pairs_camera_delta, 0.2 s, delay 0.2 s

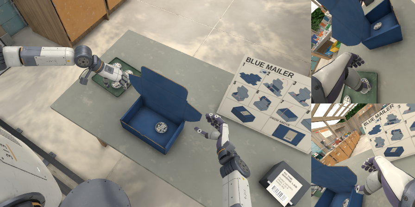R 192 78 816, -68 -34 65, 68 -63 37, 60, tips 15 9 124, 21 84 125, 4 84 125, -13 85 121, -27 87 109. L -190 -83 989, 1 44 90, -100 -9 5, 70, tips 15 -4 125, 21 -89 126, 4 -89 125, -12 -90 121, -27 -91 108. Base. Camera 1656, -1 -52 -86

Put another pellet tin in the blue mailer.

R: position x=+0 y=+0 z=+0 grip=-1 thumb thumb_x=+1 thumb_y=+1 thumb_z=+0 index index_x=+0 index_y=+0 index_z=+0 middle middle_x=+0 middle_y=+0 middle_z=+0 ring ring_x=+0 ring_y=+0 ring_z=+0 little little_x=+0 little_y=+0 little_z=+0 | L: position x=-12 y=-39 z=+47 rotation rx=+0.2 ry=-2.2 rz=-4.4 grip=+1 thumb thumb_x=+0 thumb_y=+0 thumb_z=+0 index index_x=+0 index_y=+0 index_z=+0 middle middle_x=+0 middle_y=+0 middle_z=+0 ring ring_x=+0 ring_y=+0 ring_z=+0 little little_x=+0 little_y=+0 little_z=+0 | base forward=+0 left=+0 turn_left=+0.0
